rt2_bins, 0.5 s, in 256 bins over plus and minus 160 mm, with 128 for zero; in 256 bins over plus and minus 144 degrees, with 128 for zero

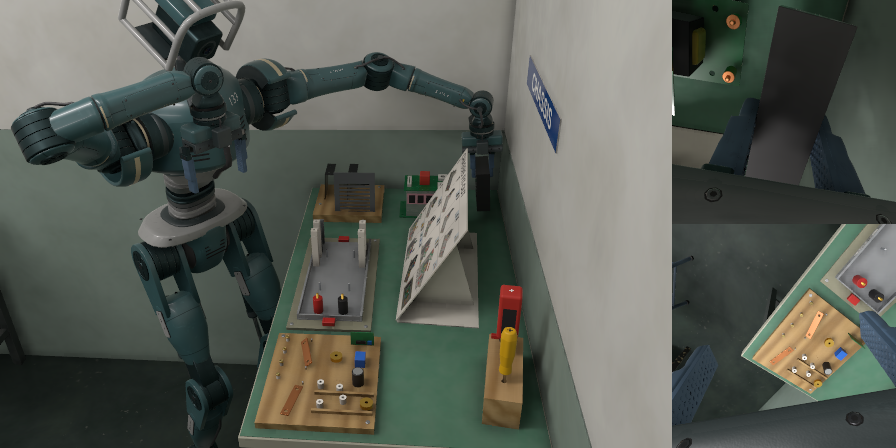R 325 -136 399, 0 0 -100, 0 100 0, 110. L 409 691 122, 6 5 -100, 79 61 8, 38. Base. Camera 1377 -789 995, -63 58 -51, 70 72 -4

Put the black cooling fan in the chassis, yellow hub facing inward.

0 128 128 128 128 128 128 0 128 103 218 128 128 120 255 128 128 128
